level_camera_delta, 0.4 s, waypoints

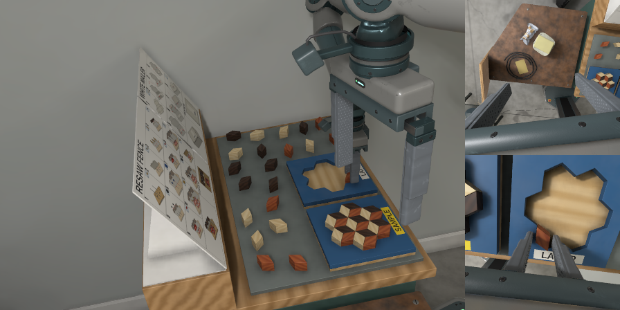R 242 901 1172, 0 100 0, -14 0 99, 39. L 133 406 504, 0 100 0, -39 0 92, 128. Base. Camera 955, -7 56 83, 99 13 0

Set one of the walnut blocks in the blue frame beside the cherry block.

R490473533500519500500 L500500500500500500500 B500500500
